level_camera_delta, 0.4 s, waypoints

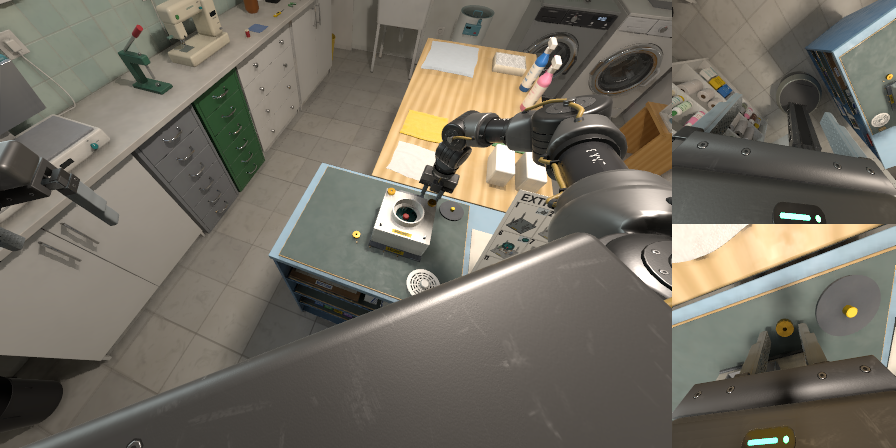R 340 692 547, 0 100 0, 90 0 -44, 40. L -386 290 175, 0 100 0, 94 0 34, 110. Base. Head -20 58. Camera 743, 0 85 53, 100 0 0

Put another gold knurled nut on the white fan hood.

R501524498501500500500 L500500500 B500500500 E501500
